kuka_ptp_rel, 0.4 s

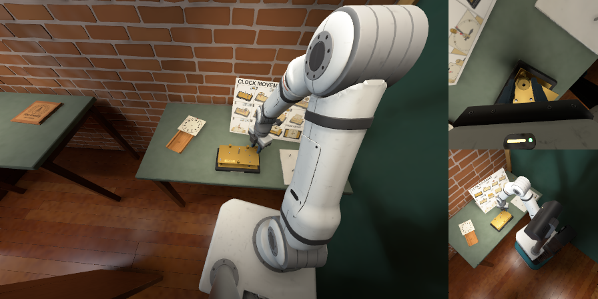R joints -18 24 127 0 30 -118, 445 128 82, -1 0 -100, -69 -72 1, 34. Torso joints 469. Base. Camera -8 169 708, 53 15 -83, 27 -96 0

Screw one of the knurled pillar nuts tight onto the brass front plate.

PTP_REL {A1 -0.17, A2 -0.03, A3 0.02, A4 -0.53, A5 0.01, A6 -37.63}
GRIP(0.0)
